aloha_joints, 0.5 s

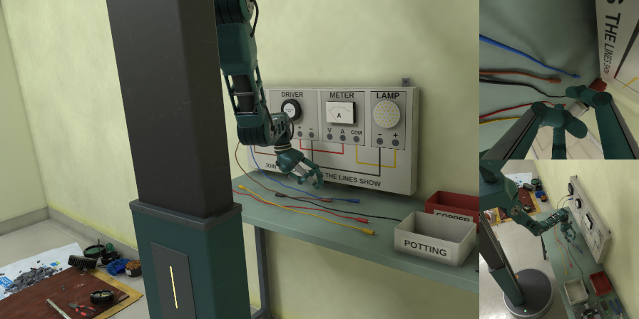R joints -21 18 72 -6 -91 100, 475 26 897, 13 -71 -70, 13 -68 72, 32, tips 0 29 107, 18 11 152, -19 11 153. Torso joints 824. Base. Camera -645 -620 1357, 73 63 -26, 63 -77 -9
[-0.360, 0.308, 1.260, -0.103, -1.585, 1.745, 0.21, 0.000, 0.029, 0.107, 0.018, 0.011, 0.152, -0.019, 0.011, 0.153, 0.824, 0.000, 0.000, 0.000]

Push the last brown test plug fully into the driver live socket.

[-0.354, 0.339, 1.217, -0.102, -1.576, 1.783, 0.21, 0.000, 0.029, 0.106, 0.018, 0.010, 0.153, -0.019, 0.011, 0.153, 0.824, 0.000, 0.000, 0.000]
